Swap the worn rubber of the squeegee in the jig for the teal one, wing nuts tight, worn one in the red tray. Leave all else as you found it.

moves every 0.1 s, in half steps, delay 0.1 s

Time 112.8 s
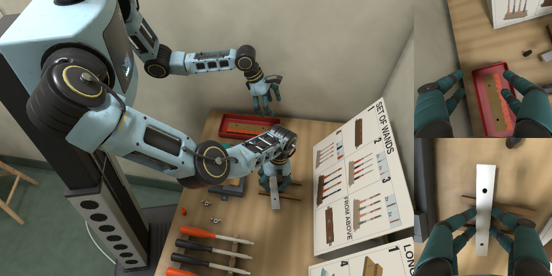C547 R541704384500600500600500499024t518481631i519520631m481519632r481480631e488617339 L547678454544589490455512411066t519541631i519459631m481459631r481541631e447632469

Rt500507498i500494497m500494497r500507497
Rt500511497i500489496m500488496r500513496
Rt500511496i500486495m500486494r500515495
R496502499t500510497
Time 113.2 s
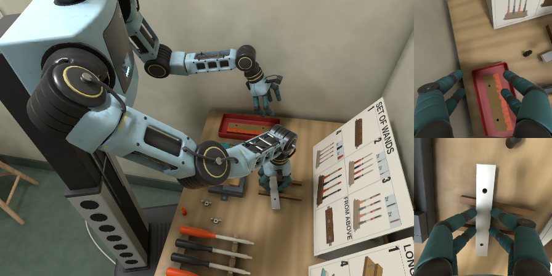C547 R541704384500600500600500499021t518483630i519520630m481518631r481481630e488617339 L547678454544589490455512411066t519541631i519459631m481459631r481541631e447632469

R496492499t500509497m500486495
R496478499
R496458499
R498442499
R498432499
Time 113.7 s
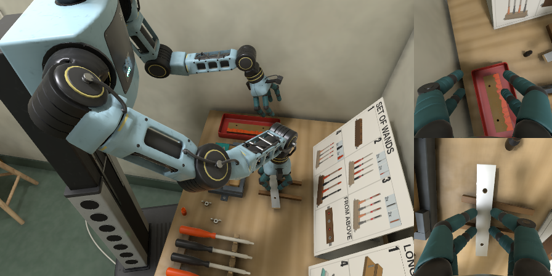C547 R541700384500600500600500499021t519483630i519520630m481518631r481481630e488617335 L547678454544589490455512411066t519541631i519459631m481459631r481541631e446632469

R499434497e512486470
R499452497e513488479
hold
hold
